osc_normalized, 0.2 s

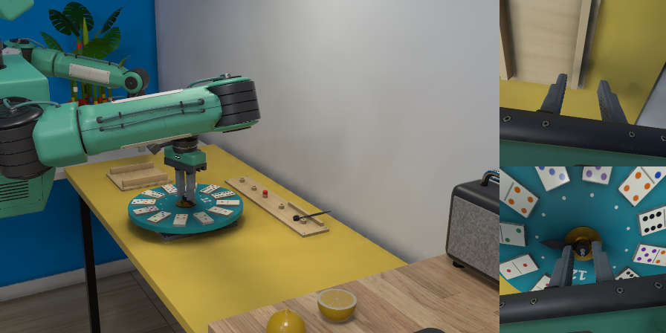R 495 -2 834, -1 0 -100, -34 94 1, 25. L 513 418 844, 0 0 -100, 2 100 0, 42. Base. Camera -94 -1458 1461, 44 83 -33, 88 -47 0

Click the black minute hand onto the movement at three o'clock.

[-0.003, 0.004, 0.031, 0.000, 0.000, 0.000, 0.55, 0.000, 0.000, 0.000, 0.000, 0.000, 0.000, 0.24, 0.000, 0.000, 0.000]
